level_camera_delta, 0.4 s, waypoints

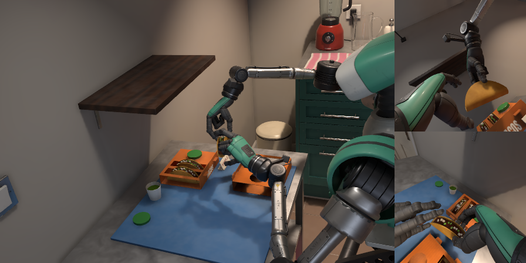R 12 652 1211, 15 91 -38, -98 19 9, 24, tips 15 26 124, 24 66 125, 6 64 125, -10 42 57, -22 41 52. L 6 656 1128, -70 38 60, 23 92 -32, 86, tips 15 4 124, 24 -97 126, 7 -97 125, -10 -40 66, -21 -39 60. Base. Camera 827, -5 46 89, 99 12 0

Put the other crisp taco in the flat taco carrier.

R550500508504450514485t501507499i499497499m500497499r500499501l500500500 L408521497492483451501t500500500i500500500m500500500r500500500l500500500 B500500500
